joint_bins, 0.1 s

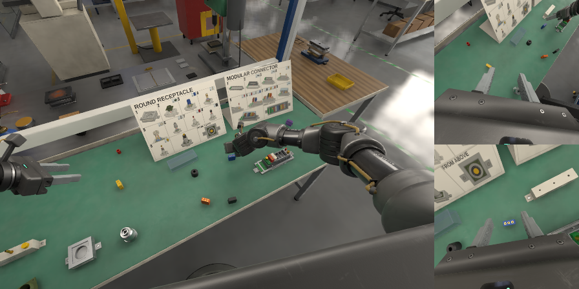R joints 58 25 -92 73 -31 -41 -67, 650 -194 101, 56 1 -83, 3 -100 0, 60. L joints 84 78 -97 123 -42 -6 -96, 477 352 342, 44 -44 -79, -71 -71 0, 50. Torso joints 940. Base. Head -11 52. Camera 124 -14 828, 61 -12 -79, -19 -98 0

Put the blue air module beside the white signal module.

127 126 127 123 131 130 126 139 128 128 128 128 128 128 128 116 128 128 128 128 128 128
